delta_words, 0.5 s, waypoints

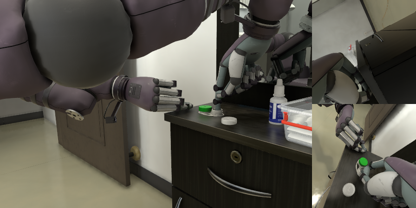R 166 138 565, 4 99 -15, -32 15 94, 0, tips 34 88 106, 29 107 144, 6 31 67, -9 30 62, -21 30 57. L 70 157 686, 94 21 27, -28 2 96, 0, tips 15 -39 139, 15 -48 140, 7 -35 78, -9 -32 68, -22 -32 61. Camera 789, -1 21 98, 100 4 0

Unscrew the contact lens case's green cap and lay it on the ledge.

R down 2 tipnear 1t500500499i501515495m500500500r500500500l500500500 L away 1t500499499i500501499m500499493r500498494l500498495
